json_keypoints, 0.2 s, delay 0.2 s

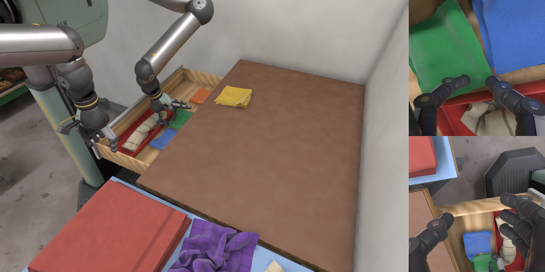R 324 -196 901, -1 0 -100, -100 7 1, 60, tips 0 -39 145, 23 38 147, 0 38 147, -23 38 146. L 309 156 717, 20 20 -96, -40 -88 -27, 19, tips 0 20 145, 23 -102 130, 0 -17 147, -23 -103 129. Base. Camera 844 -506 1429, -34 63 -70, 89 46 -2
{"right": {"points": [325.0, -195.0, 1020.7, 364.0, -198.5, 900.4, 284.6, -192.7, 900.9], "thumb": [0.0, -39.4, 144.5], "index": [23.0, 37.8, 146.6], "middle": [0.0, 37.8, 146.8], "ring": [-23.0, 37.9, 146.5]}, "left": {"points": [284.4, 131.9, 832.2, 300.8, 138.4, 711.9, 316.5, 173.1, 722.3], "thumb": [0.0, 20.3, 145.0], "index": [23.0, -101.8, 130.0], "middle": [0.0, -16.8, 146.5], "ring": [-23.0, -102.7, 128.8]}, "base": [0.0, 0.0, 0.000]}

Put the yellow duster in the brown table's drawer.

{"right": {"points": [324.9, -194.8, 1020.8, 364.2, -198.3, 900.6, 284.2, -192.5, 901.0], "thumb": [0.0, -39.8, 144.6], "index": [23.0, 37.7, 146.6], "middle": [0.0, 38.2, 146.9], "ring": [-23.0, 37.7, 146.5]}, "left": {"points": [292.2, 144.6, 869.2, 304.6, 135.5, 747.6, 320.9, 182.5, 756.2], "thumb": [0.0, 25.3, 145.0], "index": [23.0, -102.8, 129.4], "middle": [0.0, -23.5, 146.5], "ring": [-23.0, -102.0, 129.6]}}
